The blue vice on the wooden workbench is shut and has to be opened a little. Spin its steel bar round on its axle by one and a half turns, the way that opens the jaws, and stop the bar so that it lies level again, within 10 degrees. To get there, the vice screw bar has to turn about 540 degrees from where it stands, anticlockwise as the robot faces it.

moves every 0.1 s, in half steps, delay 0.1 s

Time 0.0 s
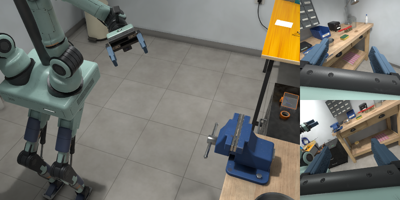C542 R312660439592507462462526411094e286619521 L480642458528507404408529475094e398602511

hold
L507506497506502501500
L520514491514504504500
L535526485521502509500
L550538477522494516500
L559546475519482519500
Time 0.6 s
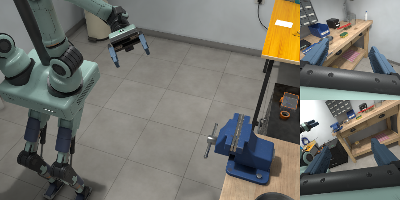C542 R312660439592507462462526411094e286619521 L483644457526515405407528479094e402602509

L565550472517474519500
L565550472515468519500
L565550474515464519460
L565550474515462521460
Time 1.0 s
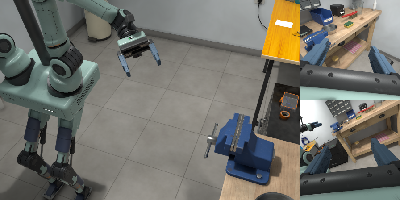C542 R312660439592507462462526411094e286619521 L494652452536527411407521469089e406602506

L563548475515462521460
L563546473513462520460
L563546475511462518466
L565546474509462520500e535504471
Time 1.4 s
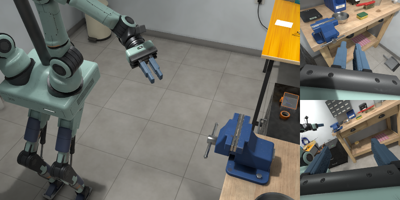C542 R312660439592507462462526411094e286619521 L504660448550539423414514451000e410602503

L563546475509462520500
L564544476507462519500
L563544475505462517500
L563542475503462517500
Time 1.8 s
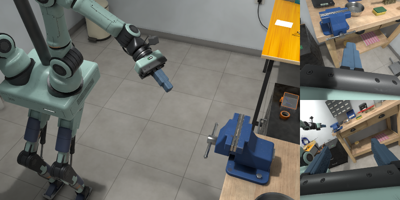C542 R312660439592507462462526411094e286619521 L514667444560548436425508435000e417603498

L563542475502462516500
L564540476500462516500
L565538474498462516500
L563536475498462514500
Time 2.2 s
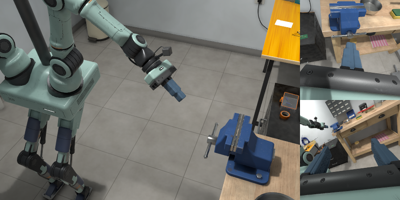C542 R312660439592507462462526411094e286619521 L525674440567555450439502420000e426605494

L560532479498462512500
L551526482498466510500
L543518484499470508500
L528512488499480504500
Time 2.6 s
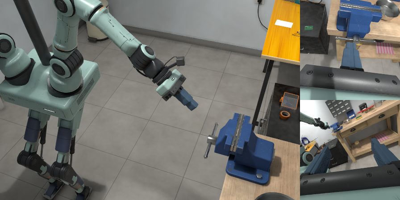C542 R312660439592507462462526411094e286619521 L534679436572559464457498410000e435609490

hold
hold
L502498500500498500500
hold
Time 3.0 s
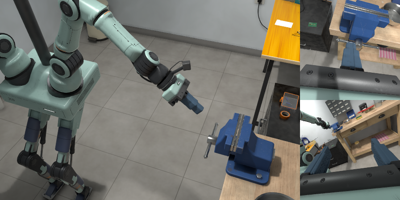C542 R312660439592507462462526411094e286619521 L537680435574560469463497407000e437610489

hold
hold
hold
L519518497
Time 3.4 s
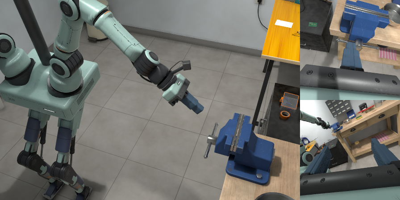C542 R312660439592507462462526411094e286619521 L537680435574560469463497407000e437610489

L538538490500502500500
L559560483500502502500
L572568479
L572568479500502502500
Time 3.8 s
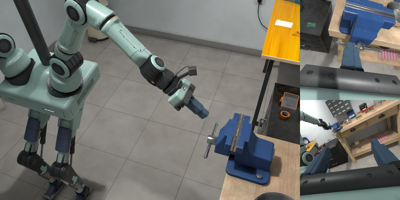C542 R312660439592507462462526411094e286619521 L544688433573561469463497407000e446615485

L564562480500504502500
L547554483499504504500
L530544490
L515536494499502506500
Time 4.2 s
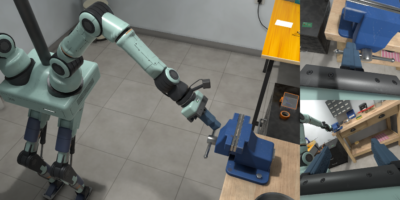C542 R312660439592507462462526411094e286619521 L552696431572562467461496408000e454621482

L502500498500500500510
L500502500500500500505
L500500498
hold
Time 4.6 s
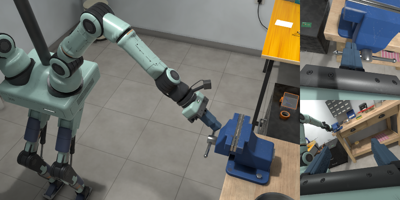C542 R312660439592507462462526411094e286619521 L552696430572561467461496408000e454621482

hold
L501504506
L500508512500498500500
L500520516502496502500
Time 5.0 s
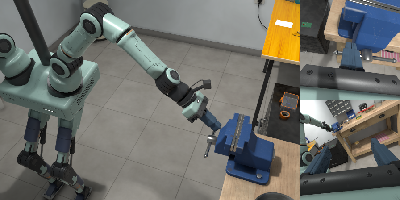C542 R312660439592507462462526411094e286619521 L552696431572561467461496408000e454621482

L500532516502494502500
L500550516503494505500e517514497
L496564512503494507500
L490572500505494509500
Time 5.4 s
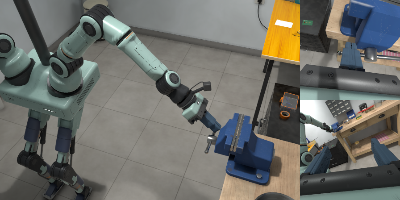C542 R312660439592507462462526411094e286619521 L552701432572563469464496407001e455623481

L484578485506494513500
L472574459506496513500
L464560434506498511500
L457542414503500507500
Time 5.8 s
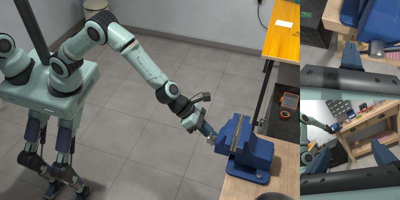C542 R312660439592507462462526411094e286619521 L550710428569567473467496406000e458627477

L452522406502502502500
L455492400496504497500
L457470396495506495500
L460448403491510495500
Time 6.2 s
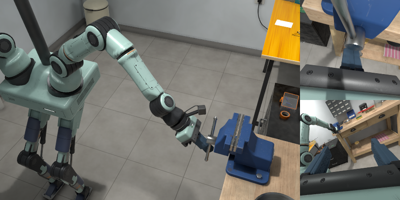C542 R312659440592507462462526411094e286619521 L545712418570567474468497405000e458630473

L468428416491510493500
L487414453493506491500
L502410490494502489500
L515412521
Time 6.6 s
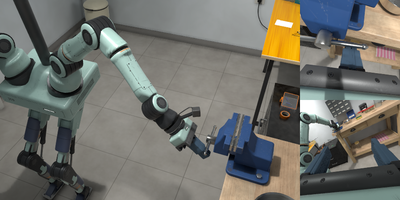C542 R313660439592507462462526411094e286619521 L541701408571563470465494406001e454627474

L524418544496500489500
L532434568
L539454587499498494500
L543482600502496498500
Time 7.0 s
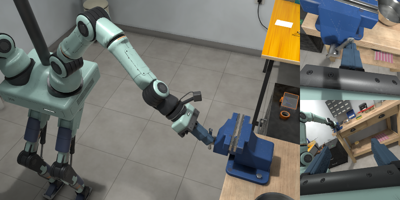C542 R312660439592507462462526411094e286619521 L544692416573560468464494407000e451621479

L543502604504494501500
L541526601508494503500
L541550603512490504500
L537572591513490508500
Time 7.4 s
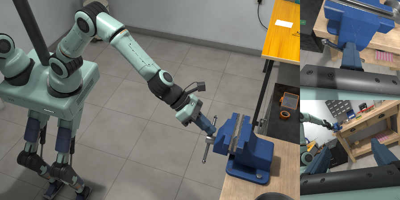C542 R312660439592507462462527412094e286619521 L548693427572562468464493407000e451620482

L524590554513494510500
L503590505510498512500
L491592478509498509500
L481580453507498507500
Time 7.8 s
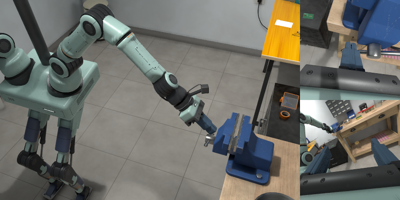C542 R312660439592507462462526411094e286619521 L549706432569567472467495406000e456624480

L473560429
L465534410502502500500
L463514401498502498500
L464494405496504497500
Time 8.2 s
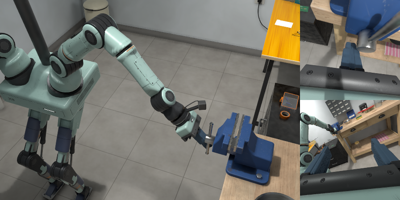C542 R312660440592507462462526411094e286619521 L545713423569568475468497405000e456628473

L465480412494506497500
L470474420494508497500
L476470434
L490472462497504495500
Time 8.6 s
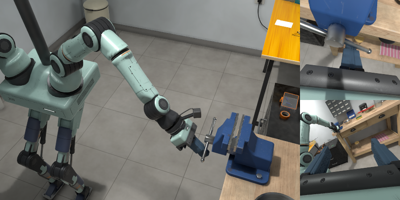C542 R312660439592507462462526412094e286619521 L540709411569566471466496406000e455629471

L495478483
L498484490
hold
hold
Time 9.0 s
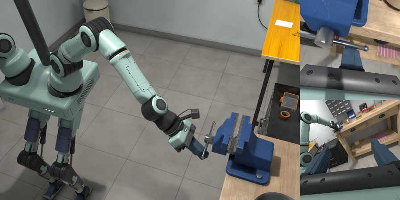C542 R312660439592507462462526411094e286619521 L540707409570565471465495406000e454628471

hold
hold
hold
L483500505502500502500
L463500515503500505500
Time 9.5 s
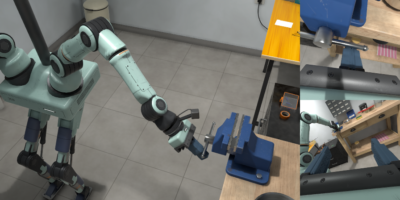C542 R312660439592507462462526411094e286619521 L540707409570565470465495407000e454628471

L439494527505500509500
L423480537505500509540
L417454542503498505540
L416436544502498502540
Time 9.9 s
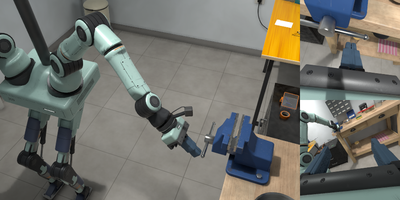C542 R312660439592507462462526411094e286619521 L531705413567568472465496406020e448621476

L429428542500498498540
L442434534498500498540
L464456523498500498525
L482478511500500500500
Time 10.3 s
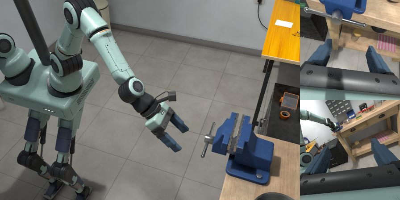C542 R312660439592507462462526411094e286619521 L519694420568568472465496406092e439612484

hold
hold
hold
hold
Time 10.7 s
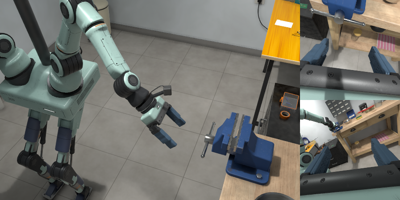C542 R312660439592507462462526411094e286619521 L518693420568568472466496406094e438611485

hold
hold
hold
hold
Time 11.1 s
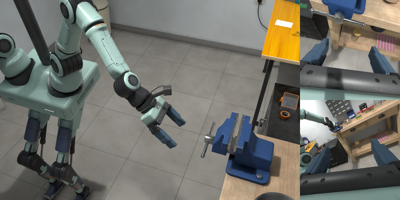C542 R312660439592507462462526411094e286619521 L518693420568568472466496406094e438611485

hold
hold
hold
hold
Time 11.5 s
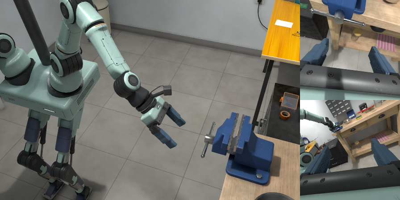C542 R312660439592507462462526411094e286619521 L518693420568568472466496406094e438611485

done
